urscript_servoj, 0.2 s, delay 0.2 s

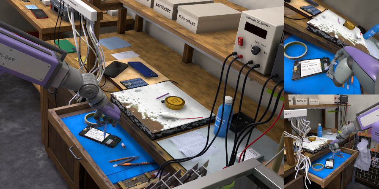R joints -35 61 14 17 -31 -10, 449 336 87, -18 7 -98, 80 59 -11, 0, tips 18 39 103, 20 56 104, 7 33 70, -8 29 64, -17 31 56. Torso joints 698. Camera 773 -900 934, -14 87 -48, 97 21 10
servoj([-0.6024, 1.0587, 0.014, 0.2901, -0.5342, -0.1759])
rq_move(255)
set_thumb([0.018, 0.039, 0.103])
set_index([0.020, 0.056, 0.104])
set_middle([0.007, 0.033, 0.070])
set_ring([-0.008, 0.029, 0.064])
set_little([-0.017, 0.031, 0.056])
set_torso([0.698])

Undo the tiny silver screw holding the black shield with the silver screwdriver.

servoj([-0.5544, 1.0757, 0.030, 0.5079, -0.6635, -0.6304])
set_thumb([0.021, 0.058, 0.088])
set_index([0.023, 0.041, 0.093])
set_ring([-0.008, 0.029, 0.063])
set_little([-0.016, 0.031, 0.057])
